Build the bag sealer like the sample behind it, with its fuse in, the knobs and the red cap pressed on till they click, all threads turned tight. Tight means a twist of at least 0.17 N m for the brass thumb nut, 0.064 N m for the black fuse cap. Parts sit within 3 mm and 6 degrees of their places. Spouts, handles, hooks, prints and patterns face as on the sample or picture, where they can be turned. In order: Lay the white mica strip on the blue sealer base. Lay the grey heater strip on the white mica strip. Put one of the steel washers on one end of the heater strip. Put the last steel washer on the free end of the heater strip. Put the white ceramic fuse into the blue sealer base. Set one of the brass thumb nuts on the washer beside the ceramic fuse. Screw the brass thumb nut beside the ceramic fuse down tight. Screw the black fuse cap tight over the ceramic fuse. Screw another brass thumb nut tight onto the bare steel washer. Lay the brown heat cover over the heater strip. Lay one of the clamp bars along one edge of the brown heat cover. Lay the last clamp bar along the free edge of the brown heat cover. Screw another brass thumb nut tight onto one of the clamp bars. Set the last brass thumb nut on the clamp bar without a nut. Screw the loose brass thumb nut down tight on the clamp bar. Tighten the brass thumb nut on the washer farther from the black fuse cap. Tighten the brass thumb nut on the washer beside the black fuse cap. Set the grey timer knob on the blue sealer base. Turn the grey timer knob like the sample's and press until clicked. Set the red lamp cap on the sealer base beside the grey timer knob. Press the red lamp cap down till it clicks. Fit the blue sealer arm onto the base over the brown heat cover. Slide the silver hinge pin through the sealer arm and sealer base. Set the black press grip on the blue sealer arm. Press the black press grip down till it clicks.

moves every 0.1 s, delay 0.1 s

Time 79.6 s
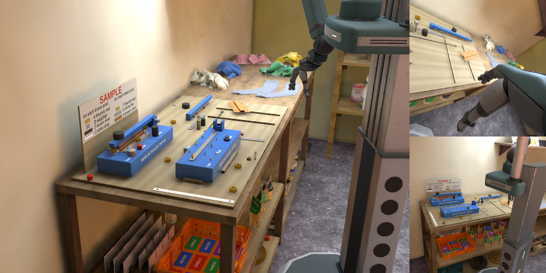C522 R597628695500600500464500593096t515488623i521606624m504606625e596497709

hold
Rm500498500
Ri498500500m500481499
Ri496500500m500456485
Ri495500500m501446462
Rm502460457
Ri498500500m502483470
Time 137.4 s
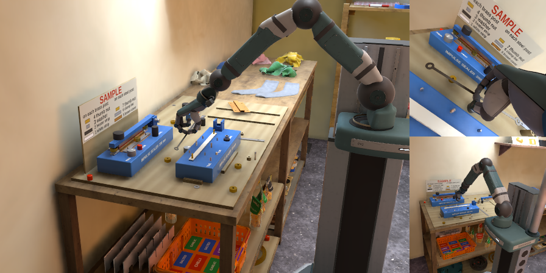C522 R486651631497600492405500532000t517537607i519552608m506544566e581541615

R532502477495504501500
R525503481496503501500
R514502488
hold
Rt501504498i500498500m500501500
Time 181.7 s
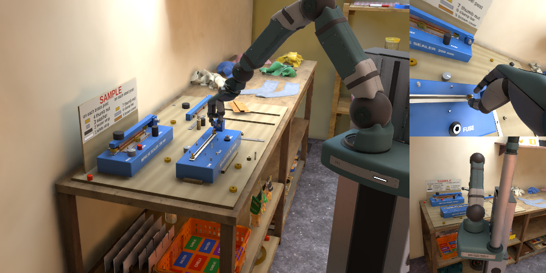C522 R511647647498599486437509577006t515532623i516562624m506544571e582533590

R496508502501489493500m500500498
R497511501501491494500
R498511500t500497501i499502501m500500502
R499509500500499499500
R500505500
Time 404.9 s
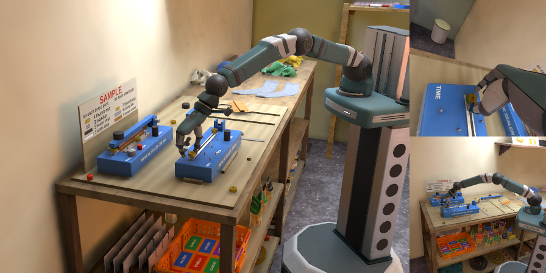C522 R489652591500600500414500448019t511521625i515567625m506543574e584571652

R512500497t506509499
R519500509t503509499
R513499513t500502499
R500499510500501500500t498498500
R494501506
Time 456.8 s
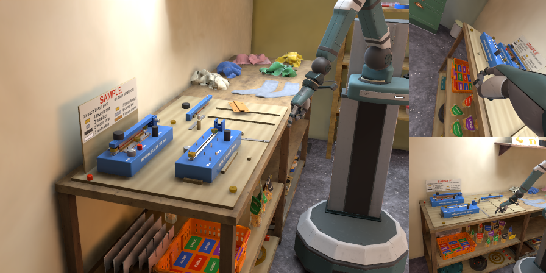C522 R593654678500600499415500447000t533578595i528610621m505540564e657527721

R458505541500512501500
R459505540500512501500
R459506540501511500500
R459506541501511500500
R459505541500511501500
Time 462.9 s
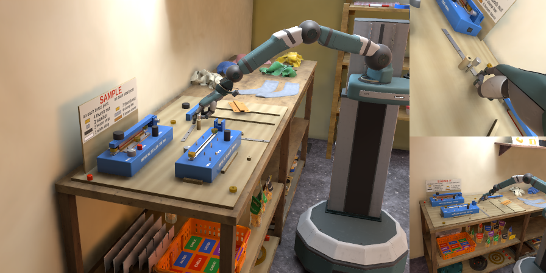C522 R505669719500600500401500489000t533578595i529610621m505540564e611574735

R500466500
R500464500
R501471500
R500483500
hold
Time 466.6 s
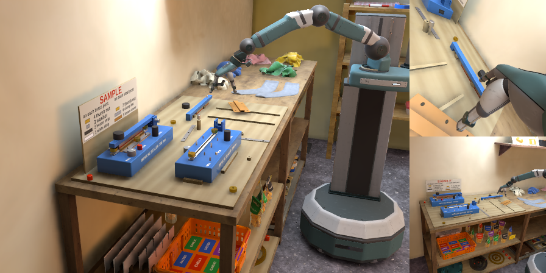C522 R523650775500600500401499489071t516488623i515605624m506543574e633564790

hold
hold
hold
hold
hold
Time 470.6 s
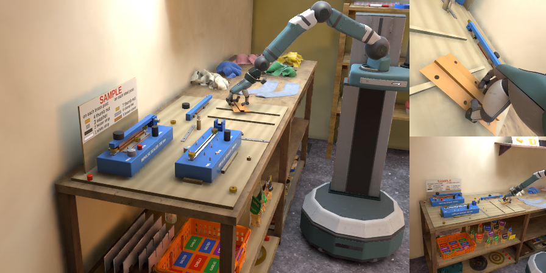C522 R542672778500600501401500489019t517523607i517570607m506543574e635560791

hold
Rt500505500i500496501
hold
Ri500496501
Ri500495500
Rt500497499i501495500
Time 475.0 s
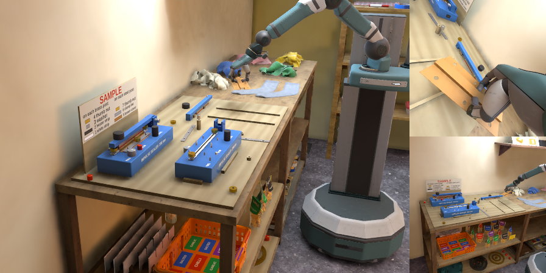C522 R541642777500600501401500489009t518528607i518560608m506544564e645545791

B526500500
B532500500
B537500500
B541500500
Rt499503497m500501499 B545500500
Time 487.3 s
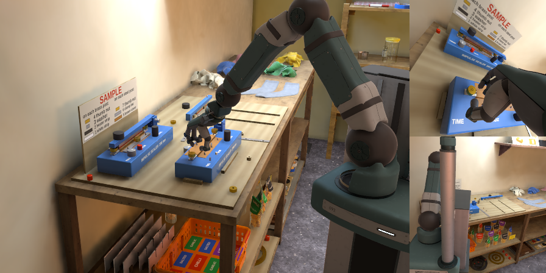C522 R498648594497600497435500576017t517524606i517570607m506543574e563533529

B500500417
B500500419
B500500422
B500500426
B500500431
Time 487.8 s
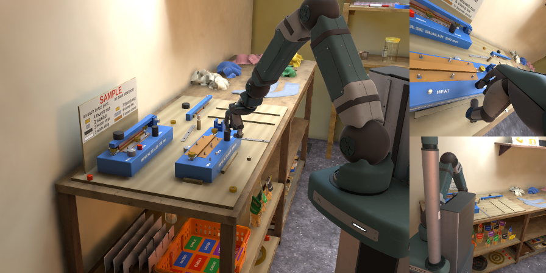C522 R529648622497600498461500592017t517524606i517570607m506543574e572533542

B500500437
B501500444
R500500500 B501500453
B500500461
R500500500 B500500470
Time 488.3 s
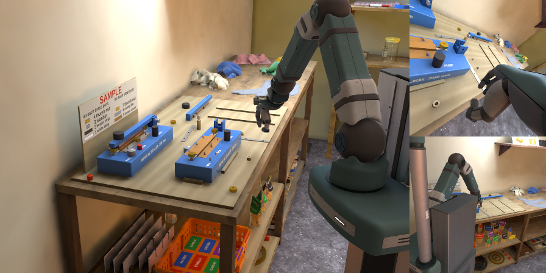C522 R555648636496600499481500598017t517524606i517570607m506543574e581533549

R500500500 B500500480
B500500490
R499500499
hold
hold
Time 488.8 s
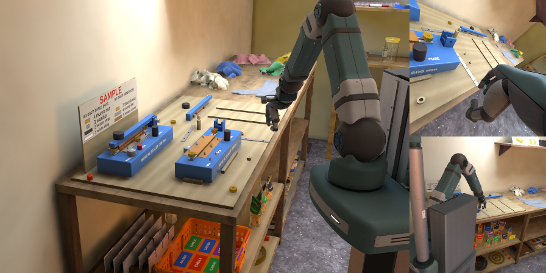C522 R562648639496600499486500599017t517524606i517570607m506543574e584533550

R499501502t500501500i500499500
R494506511500504503500
R488511522501508507500t500503499i500497499m500500499
R483516532501510510500t500501500i500499500m500501500
R480518537501512511500t500503499i500497499m500500499
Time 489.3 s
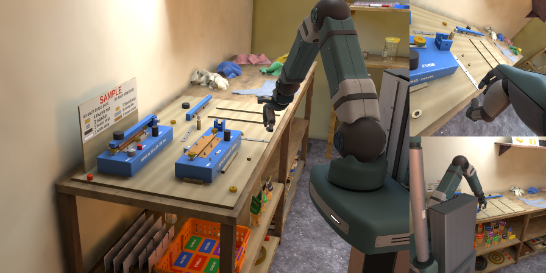C522 R558651645489599500493499600015t517526606i517568607m506543574e583536554

R479519539502512512500t500500501i500500501m500500501
R479519538502512512500t500502500i500497500m500500499
R479520538502512513500t500500501i500499500m500500501
R480519538502512513500t501503499i501496499m500500499
R483517533501511511500t500501500i500499500m500500501
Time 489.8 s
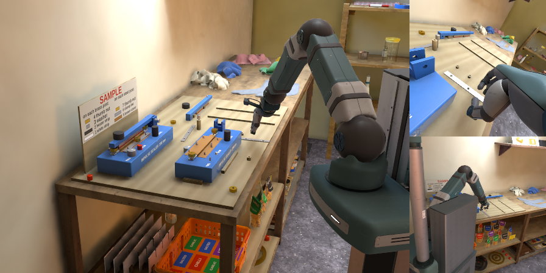C522 R546662665469595506515499599012t517527606i517566607m506543574e578552568

R487513526501508509500t500503499i500497499m500500499
R493507514501505505500t500500501i499501501m500500501
R498502504501502502500i500501501
hold
Rt500499500
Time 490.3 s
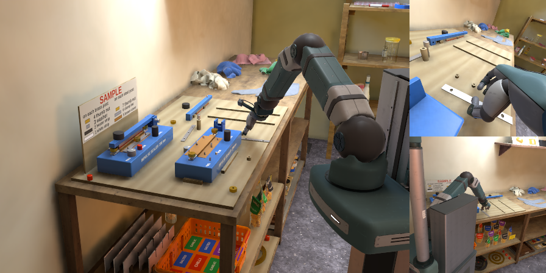C522 R541666675460591510525500597010t517529607i518565608m506543574e575563575

R500501500
R500507500
R501514499
R501516499
R501513500
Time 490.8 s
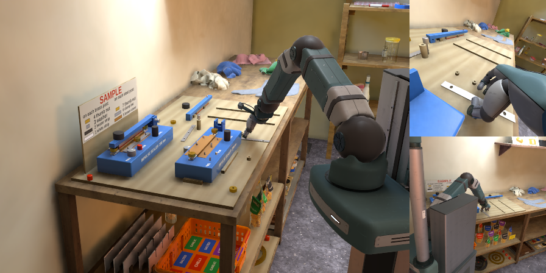C522 R542670674460591510525500597011t517528606i518565608m506543574e575565576

R500510500
R500507500
R500503500
hold
hold
R500501500t500505500i500495500
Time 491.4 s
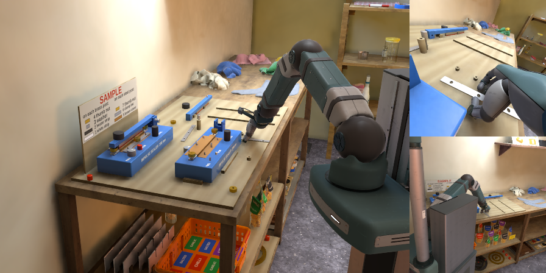C522 R542674674460591511525500597011t517528606i518565608m506543574e575568577

hold
Ri500495500
R500501500i501495500
Rt500497500i501495500
Rt500498500i500499500
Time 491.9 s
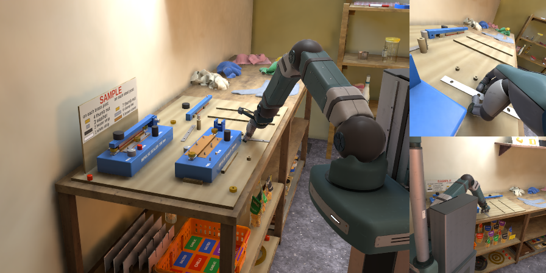C522 R542674674460591511525500597004t518532607i518559608m506543574e575568577

Rt500502498i500497498m500500499
Rt500504498i500498498m500500497
Rt500505499i500497499
Ri501496498m500500497
Rt500504498i501495498m500500497
Rt500505498i501494497m500500497
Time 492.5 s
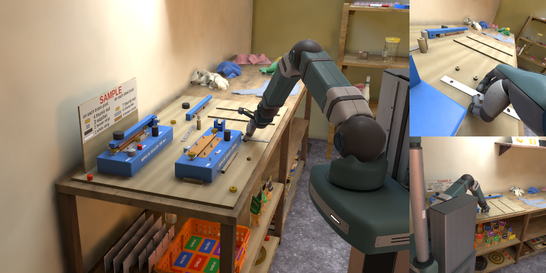C522 R542674674460591511525500597004t518532606i518559608m506543570e575568577

hold
R500499500t500506497i501493496m500500497
R500496500
R500491500t501507496i502492496m500501498
R500486500t500504497i501494497m500501498
R500478500t500503498i501495498m500501498
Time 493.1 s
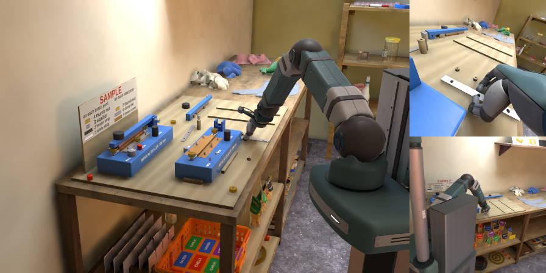C522 R542672674460591510525500597004t518533607i518559608m506544566e575567577

R500468500t500504498m500501498
R500458500t500505497i501494497
R500453500t500506497i501493496m500500499
R500456499t500507496i501492496
R500464499i502491495
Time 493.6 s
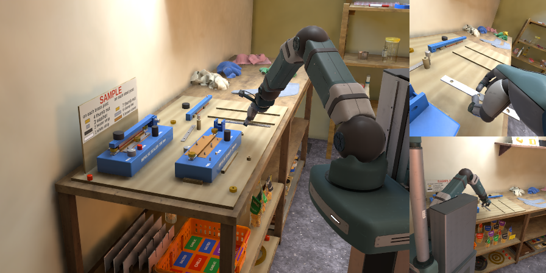C522 R542655674460591511525500597004t518533607i518559608m506545563e576556571

R499476500t500509495i502490495
hold
hold
R500500500
hold
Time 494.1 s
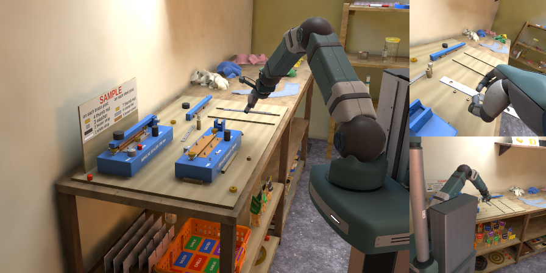C522 R542644674460591511525500597004t518533607i518559609m506545563e577551567

R500499499 B500500502
B500500508
B500500518
B500500528
R499500500 B500500538
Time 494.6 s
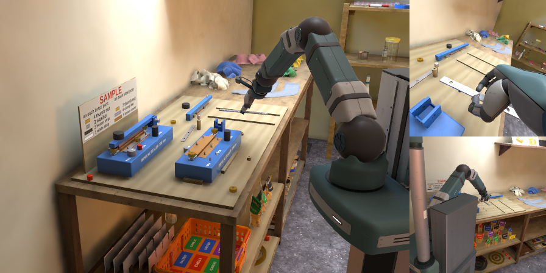C522 R536644672459591509522500598004t518533607i518559609m506545563e576551567

R499500500 B500500546
R499500499 B500500554
B500500561
R499499499 B500500568
B500500573
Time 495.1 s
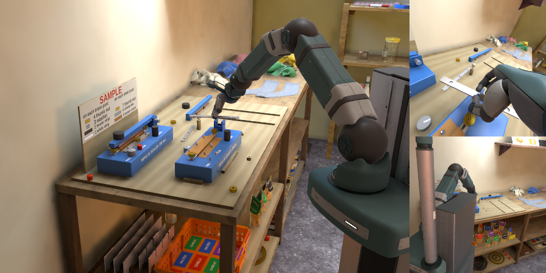C522 R505644655458591501503500600004t518533607i518559609m506545563e565551560

B500500578
B500500581
B500500583
B500500583
B500500583
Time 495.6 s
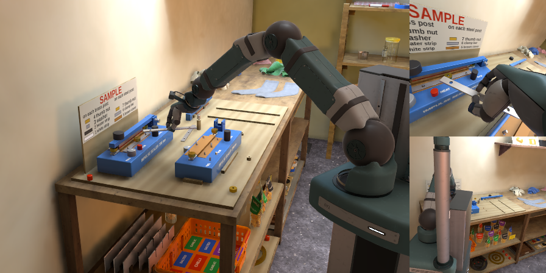C522 R466644618460591489474500597004t518533607i518559609m506545563e551551545

B500500582
R500500499500500500500 B500500578
B500500575
B500500570
R500499500 B500500565
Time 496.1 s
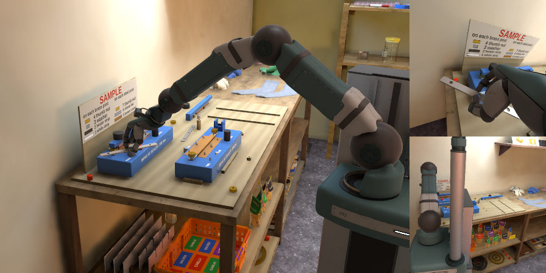C522 R439644572465591478447500585004t518533607i518559609m506545563e542551526

B500500558
R500499501 B500500551
B500500542
B500500533
R501500500 B500500524
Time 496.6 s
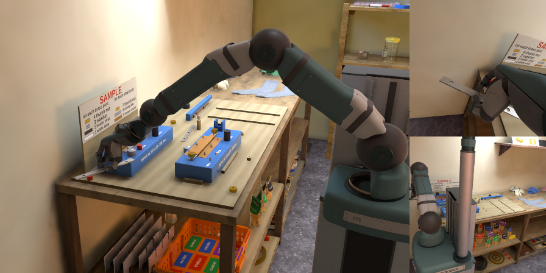C522 R429644539470591472432500573004t518533607i518559609m506545563e539551512

B500500514
R500499501
R500499501
hold
hold
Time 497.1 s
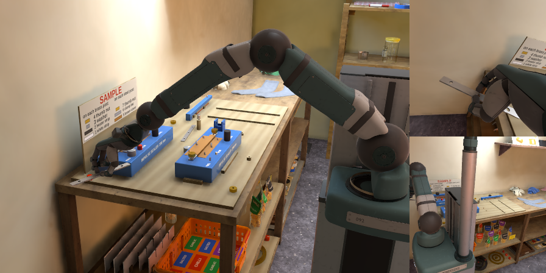C522 R428644533471591471429500571004t518533607i518559609m506545563e538551509

hold
B498500500
B492500501
B485500501
B477500501
B470500501
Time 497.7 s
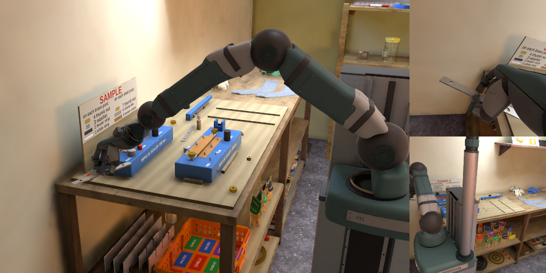C522 R429644535471591471429500571004t518533607i518559609m506545563e539551512

B463500501
B457500502
B451500502
B446500502
B441500502
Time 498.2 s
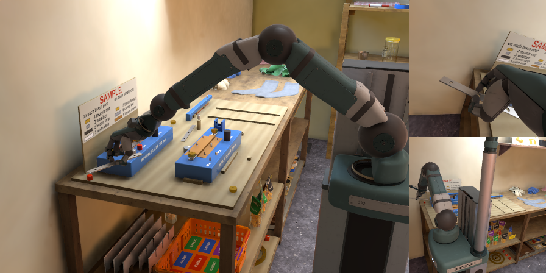C522 R436644554471591471429500570004t518533607i518559609m506545563e546551531

Rt502509495i502490494 B437500503
B433500503
B430500503
B427500503
B426500503
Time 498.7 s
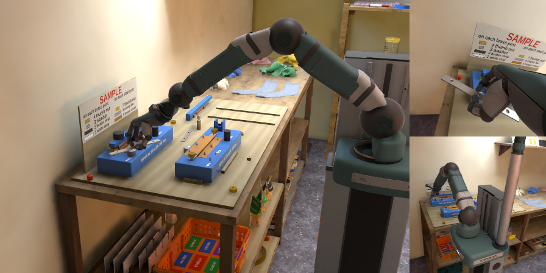C522 R447644584471591470428500570004t519532607i519559608m506545563e557551562

B426500503
B426500503
B427500503
B428500503
B431500502
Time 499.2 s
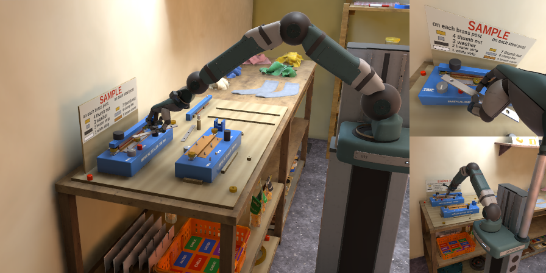C522 R459644620471591470428500569004t519532607i519559608m506545563e569551599

B434500502
B437500502
B441500503
B446500502
B452500502
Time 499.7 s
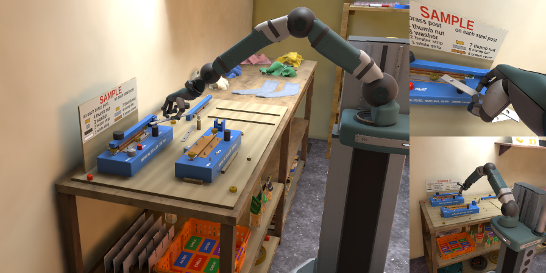C522 R469644652471591470427500569004t519532607i519559608m506545563e580551631

B459500502
B465500502
B471500501
B478500500
B486500500
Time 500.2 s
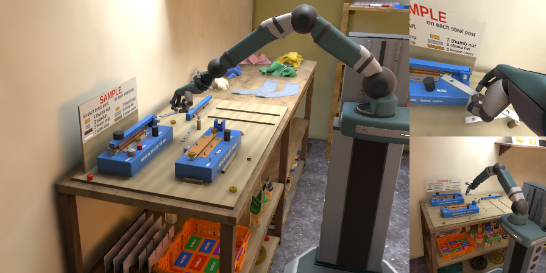C522 R476644671472591470427500568004t519532607i519559608m506545563e587551651

B493500500
hold
hold
R504501487501497500500 B500500500
R509502472501495499500
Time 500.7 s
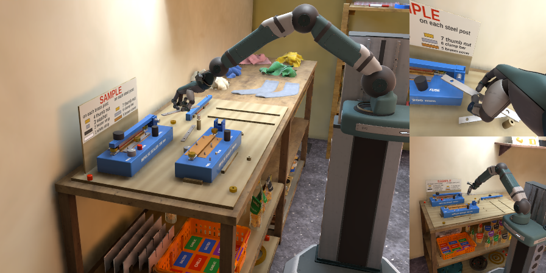C522 R477644674472591470427500568004t519532607i519559608m506545563e588551655

R512503460502492499500
R514504454502491499500
R515505450502490499500
R516505449502489498500
R515505449502489498500
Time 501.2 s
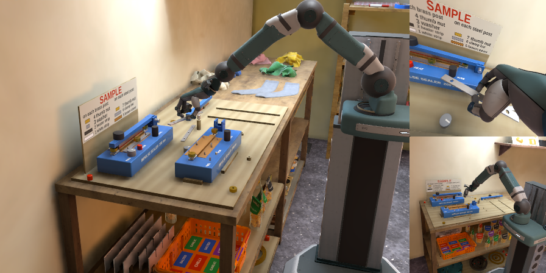C522 R483646654477592469418499557004t519532607i519559608m506545563e590546647

R515505449502489499500
R515506450502489499500
R514508452502490499500
R511510462501492499500
R507512474501495499500
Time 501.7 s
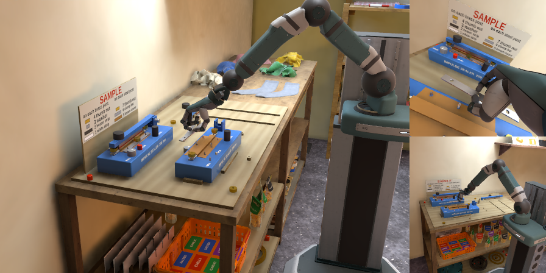C522 R491650628485594469408499539004t519532607i519559608m506545563e593543637

R504509486500497500500
R501503494500499500500
hold
hold
R500501500501498500500
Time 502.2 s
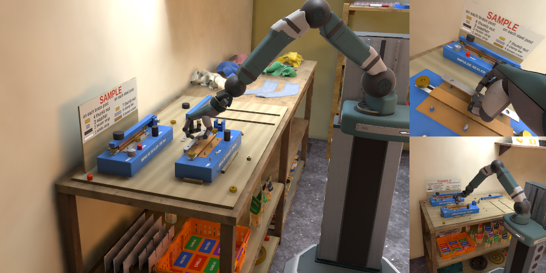C522 R493653621488594469406499535004t519532607i519559608m506545563e592544635

R500503500503497500500
R500504500503496501500
R500504500503497501500
R501505500t499509495
R500506500
